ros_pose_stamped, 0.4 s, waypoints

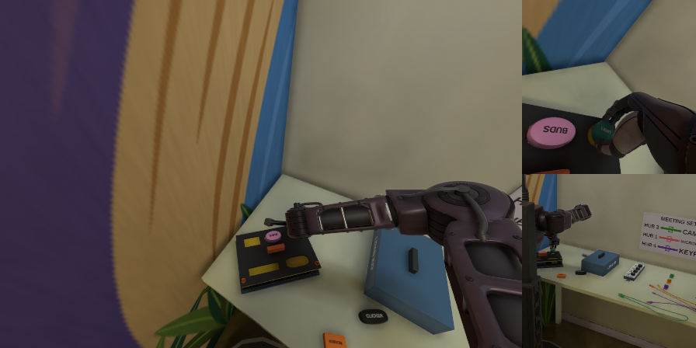R 481 13 868, 0 1 -100, 100 -3 0, 28, tips 12 18 104, 20 58 105, 5 59 105, -9 36 47, -18 35 42. Base. Camera 132 24 1395, 73 21 -65, 28 -96 0
pose: {position: {x: 0.4815, y: 0.0127, z: 0.8680}, orientation: {x: -0.717, y: -0.697, z: -0.001, w: 0.003}}
gripper: {position: 0.0277}
thumb: {thumb_x: 0.0119, thumb_y: 0.0179, thumb_z: 0.1043}
index: {index_x: 0.0197, index_y: 0.0578, index_z: 0.1051}
middle: {middle_x: 0.0049, middle_y: 0.0585, middle_z: 0.1048}
ring: {ring_x: -0.0089, ring_y: 0.0359, ring_z: 0.0466}
little: {little_x: -0.0183, little_y: 0.0349, little_z: 0.0425}
base: {forward: 0.0000, left: 0.0000, turn_left: 0.000}

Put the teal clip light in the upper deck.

pose: {position: {x: 0.4817, y: 0.0119, z: 0.8688}, orientation: {x: -0.717, y: -0.697, z: -0.001, w: 0.004}}
gripper: {position: 0.0131}
thumb: {thumb_x: 0.0121, thumb_y: 0.0274, thumb_z: 0.1024}
index: {index_x: 0.0190, index_y: 0.0536, index_z: 0.1041}
middle: {middle_x: 0.0049, middle_y: 0.0536, middle_z: 0.1031}
ring: {ring_x: -0.0091, ring_y: 0.0361, ring_z: 0.0463}
little: {little_x: -0.0177, little_y: 0.0340, little_z: 0.0431}
base: {forward: 0.0002, left: 0.0000, turn_left: 0.000}
